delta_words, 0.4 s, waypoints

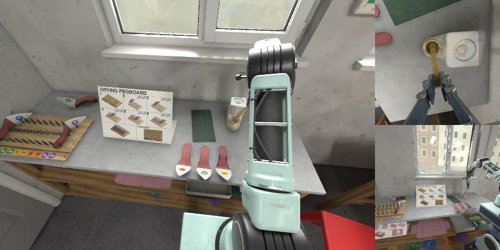R 345 560 640, 13 99 0, 5 -1 100, 13. Base. Head 6 49. Camera 757, 0 75 66, 100 0 0

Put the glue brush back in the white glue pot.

R left 8 up 38 tipnear 1 tipright 6 close 4 B500500500 E499500
